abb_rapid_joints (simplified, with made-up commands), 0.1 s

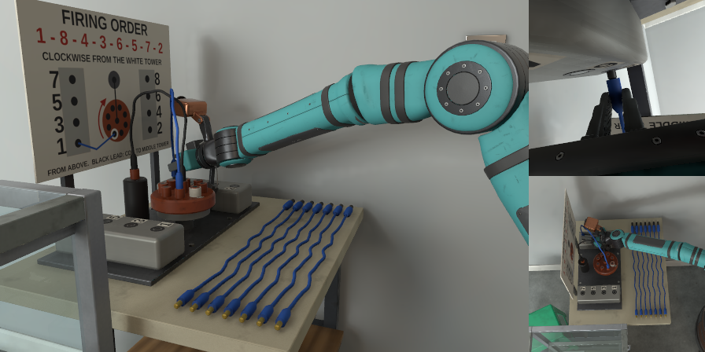R joints 43 30 80 98 6 -100, 863 -724 909, 75 -57 -33, 60 80 0, 15. Camera 571 387 1142, 5 -97 -22, -100 -5 0
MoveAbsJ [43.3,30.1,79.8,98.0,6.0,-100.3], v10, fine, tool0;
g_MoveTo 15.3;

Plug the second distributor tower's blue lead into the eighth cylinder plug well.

MoveAbsJ [43.3,30.4,80.3,104.9,6.2,-107.3], v300, fine, tool0;
g_MoveTo 0.0;
